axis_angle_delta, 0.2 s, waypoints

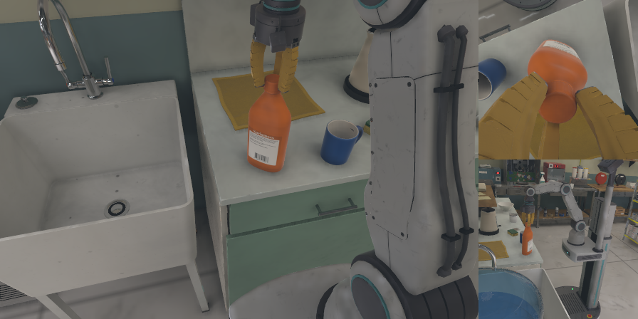R 490 37 1123, 1 0 -100, 8 100 0, 37. Camera -28 231 1452, 68 -16 -71, -22 -97 1

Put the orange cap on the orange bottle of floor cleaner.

position: -0.1 0.0 -0.4; rotation: 0.01 0.01 -1.00 27.3; gripper: 0.2
